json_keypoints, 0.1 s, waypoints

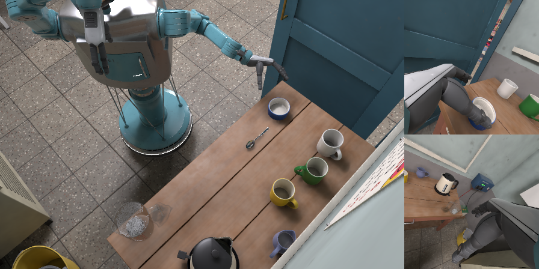R 401 81 1308, 0 0 -100, 100 0 0, 96, tips 15 -12 123, 21 106 124, 4 106 125. L 227 627 920, 83 37 -42, 40 -91 0, 96, tips 15 12 123, 21 -106 124, 4 -106 125. Camera 1045 405 2048, -46 -5 -89, -2 100 -5
{"right": {"points": [401.2, 81.4, 1427.5, 343.1, 81.4, 1307.6, 459.1, 81.4, 1307.5], "thumb": [15.0, -12.0, 123.1], "index": [21.2, 105.6, 124.3], "middle": [4.0, 106.3, 125.3]}, "left": {"points": [127.6, 583.5, 970.9, 250.4, 574.4, 920.1, 203.5, 680.5, 920.1], "thumb": [15.0, 12.4, 122.9], "index": [21.0, -105.6, 124.3], "middle": [3.8, -106.3, 125.4]}}

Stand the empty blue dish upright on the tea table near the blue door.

{"right": {"points": [401.7, 81.3, 1427.4, 343.5, 81.4, 1307.4, 459.5, 81.3, 1307.3]}, "left": {"points": [124.7, 581.8, 980.7, 247.6, 572.7, 930.1, 200.8, 678.8, 930.2], "thumb": [15.0, 12.6, 123.4], "index": [20.9, -106.2, 124.3], "middle": [3.9, -106.6, 125.4]}}
